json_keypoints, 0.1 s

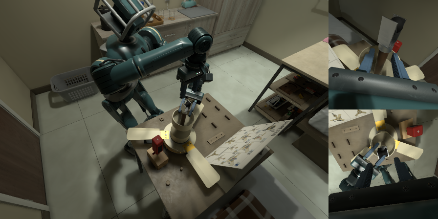R 468 -202 1187, 1 0 -100, -50 -86 0, 50. L 469 -191 1044, 4 -95 -30, -100 -4 1, 40. Base. Camera 558 -655 1607, -25 59 -77, 90 44 4
{"right": {"points": [466.8, -201.3, 1306.7, 485.5, -171.1, 1186.8, 450.0, -232.0, 1186.7]}, "left": {"points": [464.7, -76.6, 1079.3, 439.4, -192.4, 1044.0, 499.3, -189.8, 1043.3]}, "base": [0.0, 0.0, 0.000]}

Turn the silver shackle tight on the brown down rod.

{"right": {"points": [466.7, -201.0, 1306.8, 485.4, -170.8, 1186.9, 449.9, -231.7, 1186.7]}, "left": {"points": [464.2, -48.7, 1089.2, 438.9, -164.5, 1054.0, 498.8, -161.9, 1053.3]}, "base": [0.1, 0.1, 0.000]}
